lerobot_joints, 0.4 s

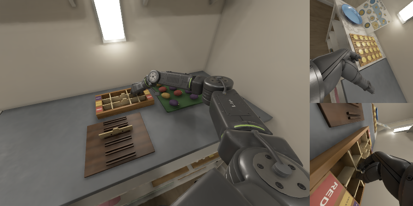R joints 81 49 -92 70 117 -35 -87, 680 -263 905, 57 -9 -81, 19 98 3, 1, tips 13 31 104, 20 45 105, 5 45 105, -9 35 47, -18 35 43. L joints 145 116 -116 87 100 -63 69, 421 606 1056, 69 -67 -25, -50 -70 50, 81, tips 13 10 103, 18 -89 104, 3 -90 105, -11 -90 102, -24 -88 86. Torso joints 681. Base. Head -33 42. Camera 122 -44 1358, 63 -40 -67, -54 -84 0
{"right_j1.pos": 81.3, "right_j2.pos": 48.9, "right_j3.pos": -91.9, "right_j4.pos": 69.7, "right_j5.pos": 117.1, "right_j6.pos": -34.7, "right_j7.pos": -87.1, "right_grip.pos": 1, "right_thumb_x.pos": 12.6, "right_thumb_y.pos": 31.2, "right_thumb_z.pos": 104.0, "right_index_x.pos": 20.2, "right_index_y.pos": 44.5, "right_index_z.pos": 105.5, "right_middle_x.pos": 5.0, "right_middle_y.pos": 45.3, "right_middle_z.pos": 104.7, "right_ring_x.pos": -8.6, "right_ring_y.pos": 35.2, "right_ring_z.pos": 46.9, "right_little_x.pos": -18.4, "right_little_y.pos": 35.5, "right_little_z.pos": 42.8, "left_j1.pos": 145.2, "left_j2.pos": 116.5, "left_j3.pos": -116.5, "left_j4.pos": 86.9, "left_j5.pos": 100.4, "left_j6.pos": -63.3, "left_j7.pos": 68.5, "left_grip.pos": 100, "left_thumb_x.pos": 12.7, "left_thumb_y.pos": 10.3, "left_thumb_z.pos": 103.3, "left_index_x.pos": 17.7, "left_index_y.pos": -89.1, "left_index_z.pos": 104.2, "left_middle_x.pos": 3.3, "left_middle_y.pos": -89.6, "left_middle_z.pos": 105.2, "left_ring_x.pos": -10.5, "left_ring_y.pos": -90.1, "left_ring_z.pos": 102.1, "left_little_x.pos": -23.7, "left_little_y.pos": -87.9, "left_little_z.pos": 85.7, "t1.pos": 680.7, "forward.pos": 0.0, "left.pos": 0.0, "turn_left.pos": 0.0, "pan.pos": -32.7, "tilt.pos": 41.9}

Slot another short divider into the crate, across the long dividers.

{"right_j1.pos": 81.2, "right_j2.pos": 48.8, "right_j3.pos": -92.0, "right_j4.pos": 69.6, "right_j5.pos": 117.1, "right_j6.pos": -34.6, "right_j7.pos": -87.1, "right_grip.pos": 10, "right_thumb_x.pos": 12.3, "right_thumb_y.pos": 27.8, "right_thumb_z.pos": 104.4, "right_index_x.pos": 20.3, "right_index_y.pos": 48.4, "right_index_z.pos": 105.5, "right_middle_x.pos": 5.0, "right_middle_y.pos": 49.0, "right_middle_z.pos": 104.8, "right_ring_x.pos": -8.7, "right_ring_y.pos": 35.4, "right_ring_z.pos": 46.7, "right_little_x.pos": -18.1, "right_little_y.pos": 35.5, "right_little_z.pos": 42.8, "left_j1.pos": 145.2, "left_j2.pos": 116.5, "left_j3.pos": -116.4, "left_j4.pos": 86.9, "left_j5.pos": 100.4, "left_j6.pos": -63.4, "left_j7.pos": 68.5, "left_grip.pos": 100, "left_thumb_x.pos": 12.7, "left_thumb_y.pos": 10.3, "left_thumb_z.pos": 103.3, "left_index_x.pos": 17.7, "left_index_y.pos": -89.1, "left_index_z.pos": 104.2, "left_middle_x.pos": 3.3, "left_middle_y.pos": -89.6, "left_middle_z.pos": 105.2, "left_ring_x.pos": -10.5, "left_ring_y.pos": -90.1, "left_ring_z.pos": 102.1, "left_little_x.pos": -23.7, "left_little_y.pos": -87.9, "left_little_z.pos": 85.7, "t1.pos": 680.6, "forward.pos": 0.0, "left.pos": -0.1, "turn_left.pos": 0.0, "pan.pos": -32.7, "tilt.pos": 41.9}
